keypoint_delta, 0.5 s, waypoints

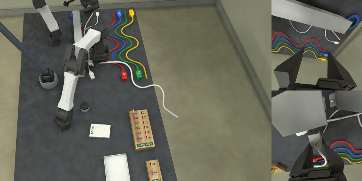R -145 1313 1049, 10 99 -3, -8 4 100, 33. L -214 1180 1337, 23 97 12, -23 -7 97, 75. Camera 1379, 6 83 55, 100 -8 0

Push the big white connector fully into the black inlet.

R477501495516498513510498492 L500500500500500500500500500
